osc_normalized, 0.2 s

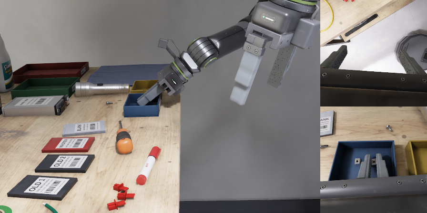R 399 -524 20, 61 -52 -60, -64 -77 0, 11. L 597 -6 191, 10 -31 -95, -98 -18 -4, 110. Camera 1096 346 356, -63 -72 -30, -74 67 -5

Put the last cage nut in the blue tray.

[0.000, 0.000, 0.000, 0.000, 0.000, 0.000, 0.62, 0.000, 0.000, 0.000, 0.000, 0.000, 0.000, -1.00]
